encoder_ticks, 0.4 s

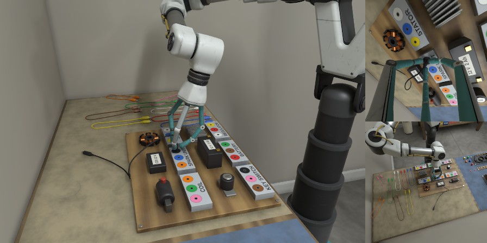R joints 77 60 -100 123 -125 76 149, 418 -234 41, 26 -11 -96, -17 97 -16, 19, tips 0 -16 198, 12 8 197, -16 7 198. Torso joints 465. Base. Camera 785 384 474, -48 -76 -44, -85 53 0
2925,2732,906,3451,627,2915,3746,19,0,-16,198,12,8,197,-16,7,198,465,0,0,2048

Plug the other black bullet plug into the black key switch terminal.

2925,2731,906,3450,627,2915,3746,29,0,-22,199,16,9,199,-20,10,199,465,0,0,2048
